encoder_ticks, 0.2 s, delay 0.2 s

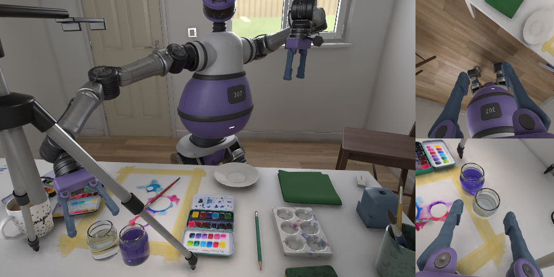R joints 45 81 -63 45 147 -44 109, 494 -773 811, 76 7 -65, 9 -100 0, 82. L joints 112 4 -92 72 -68 93 -110, 489 -37 1039, 0 -6 -100, 2 -100 6, 65. Torso joints 145. Camera 1018 -836 1211, -73 55 -41, 62 79 -3
2557,2965,1335,2563,3718,1548,3287,82,3324,2098,999,2872,1279,3102,796,65,145

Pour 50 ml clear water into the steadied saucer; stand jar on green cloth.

2608,2837,1346,2398,3667,1514,3249,82,3249,2075,990,2896,1227,2968,851,21,145
